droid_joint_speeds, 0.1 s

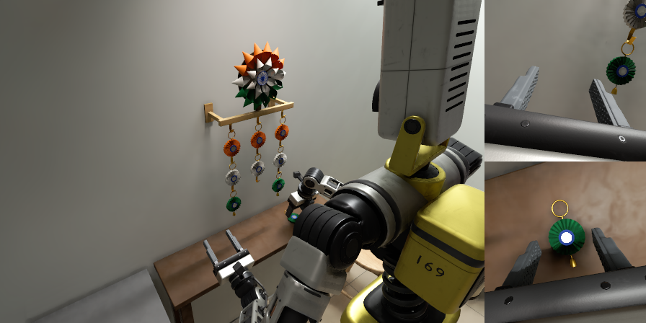R joints 16 9 -25 98 7 -91 -153, 465 -138 49, 33 0 -95, -2 -100 0, 68. L joints -15 41 -36 103 -112 -57 -43, 408 252 160, 95 0 32, 0 -100 0, 68. Torso joints 460. Camera -160 530 801, 72 -47 -50, -55 -83 -1

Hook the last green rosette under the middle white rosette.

[-0.03, 0.04, -0.04, -0.27, 0.06, 0.32, -0.07, 0.38, 0.00, 0.00, 0.00, 0.00, 0.00, 0.00, 0.00, 0.38, -0.001]
